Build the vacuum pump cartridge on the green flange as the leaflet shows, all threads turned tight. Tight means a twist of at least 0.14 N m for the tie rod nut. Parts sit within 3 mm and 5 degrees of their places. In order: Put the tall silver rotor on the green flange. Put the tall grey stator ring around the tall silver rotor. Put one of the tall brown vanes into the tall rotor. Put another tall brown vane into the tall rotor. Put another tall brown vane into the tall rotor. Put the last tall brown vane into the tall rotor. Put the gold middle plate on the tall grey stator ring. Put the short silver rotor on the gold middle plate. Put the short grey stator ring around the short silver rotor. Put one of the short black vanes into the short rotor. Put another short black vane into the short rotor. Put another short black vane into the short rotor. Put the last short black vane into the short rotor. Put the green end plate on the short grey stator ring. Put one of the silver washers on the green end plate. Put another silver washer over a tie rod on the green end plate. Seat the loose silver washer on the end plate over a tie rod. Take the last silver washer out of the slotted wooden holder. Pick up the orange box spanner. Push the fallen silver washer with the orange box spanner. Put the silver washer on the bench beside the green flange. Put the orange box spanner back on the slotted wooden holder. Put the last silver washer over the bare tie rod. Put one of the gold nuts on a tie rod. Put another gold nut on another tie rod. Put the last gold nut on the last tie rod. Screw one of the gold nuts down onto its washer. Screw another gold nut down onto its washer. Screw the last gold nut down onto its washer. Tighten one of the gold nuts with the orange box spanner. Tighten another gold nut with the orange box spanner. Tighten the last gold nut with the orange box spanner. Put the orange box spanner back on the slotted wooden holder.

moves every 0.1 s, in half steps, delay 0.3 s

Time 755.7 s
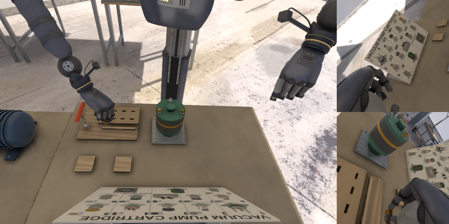C549 R454639362496598479595497468000t515536624i516558625m507544564r490541557l478541552e397531412 L584586346499600500562501578015t517474606i517432608m507456574r490460566l479461559e649525427

R586460524502452499500
R592458525502448499500e552468460
R590458526500448500500e558470461
R588458527500448500500
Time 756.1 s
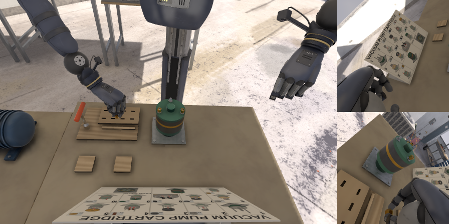C549 R470632367503598479600497499001t515536624i516558625m507545563r490542556l478541551e405524405 L584586347499600499562501578015t517474606i517432608m507456574r490460566l479461559e649525427

R589458524500448500500
R589458524500448500500
R589460524502450499500
R585462522502452499500e554502476
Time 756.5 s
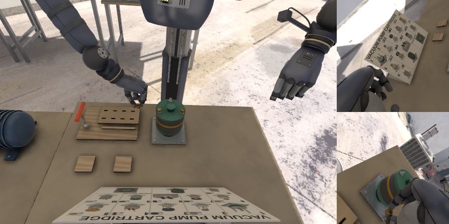C549 R487624372509598481594497533001t515536624i516558625m507546563r490542556l478541551e419517397 L584586347499600500562501578015t517474606i517432608m507456574r490460566l479461559e649525426

R571470519502458499500e537520480
R551488514500464500500e528530481
R530506509499472498500e516536484
R514520503501484497500e505538489
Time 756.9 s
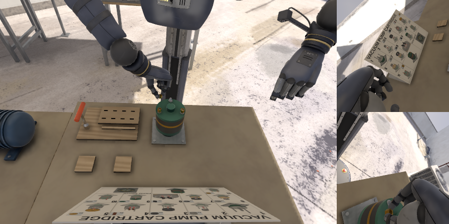C549 R507616377515598487575497566001t515536624i516558625m507546563r490542556l478541551e432517391 L584586347499600500562501578015t517474606i517432608m507456574r490460566l479461559e649526427

R503520501502492499500e498532494
R500510500e496518498
Re496506501
hold
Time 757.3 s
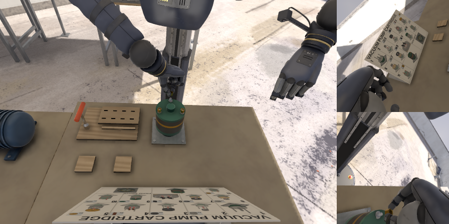C549 R513617379518598490562497578001t515536624i516558625m507546563r490542556l478541551e434524388 L584586347499600500562501578015t517474606i517432608m507456574r490460566l479461559e649525427

R500500500
hold
hold
R497504499
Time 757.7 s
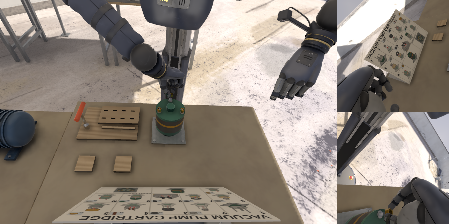C549 R513618379518598490562497579001t515536624i516558625m507546563r490542556l478541551e434525388 L584586347499600499562501578015t517474606i517432608m507456574r490460566l479461559e649526427

R496508501e491510501
R496508501e488518501
R498508501e493516500
R500506500e491516501
R500506500e491516501
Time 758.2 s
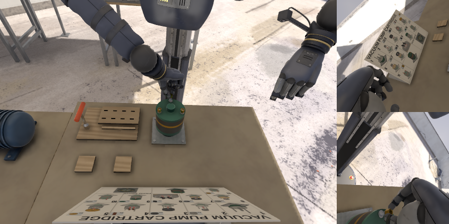C549 R512619379518598490562496579001t515536624i516558625m507546563r490542556l478541551e432527388 L584586347499600499562501578015t517474606i517432608m507456574r490460566l479461559e649525427

R500506500498500501500e496512501
R500504500e496512501
R500502500
hold
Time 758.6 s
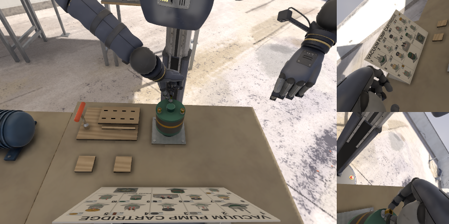C549 R512621379518598490562497578001t515536624i516558625m507546563r490542556l478541551e431530389 L584586346499600499562501578015t517474606i517432608m507456574r490460566l479461559e649526427

hold
R500504500
R500506500e496512501
R498508501
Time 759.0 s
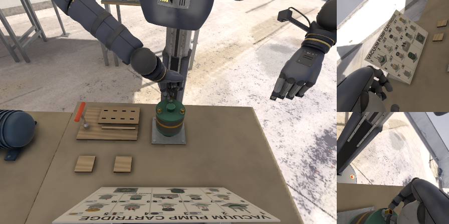C549 R512621379518598489562497578001t515536624i516558625m507546563r490542556l478541551e431532389 L584586347499600499562501578015t517474606i517432608m507456574r490460566l479461559e649526427

R498506501500504500500
R500504500500522500500
R503502501500544500500
R503502501500570500500
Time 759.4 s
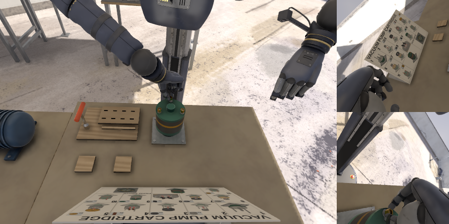C549 R512623379518598489563497578001t515536624i516559625m507546563r490542556l478541551e430533389 L584586347499600500562501578015t517474606i517432608m507456574r490460566l479461559e649525427

R504502502499590498500
R506502501499598498500
R507502500500596500500
R506502498500594500500e609430496
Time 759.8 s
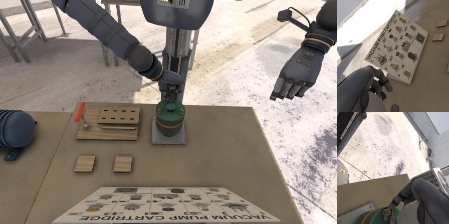C549 R512623379511598482592497539001t515536624i516558625m507546563r490542556l478541551e429524390 L583586347499600499562501578015t517474606i517432608m507456574r490460566l479461559e649525427

R505500497500592500500e574474495
R501502494498592501500e538514489
R503502493498598501500e510558479
R503502493498606501500e486608473
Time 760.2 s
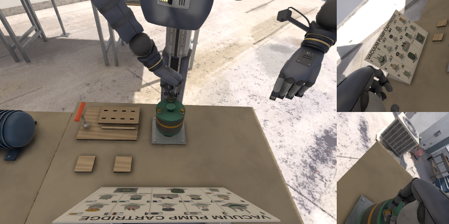C549 R513623379499598480597496477002t515535625i516557625m507545563r490542556l478541551e448509390 L584586347499600500562501578015t517474606i517432608m507456574r490460566l479461559e649526426

R501504494498610501500e478652474
R500502493501610502500e487678487
R500502493501610502500e504694507
R498502494500614500500e530700530
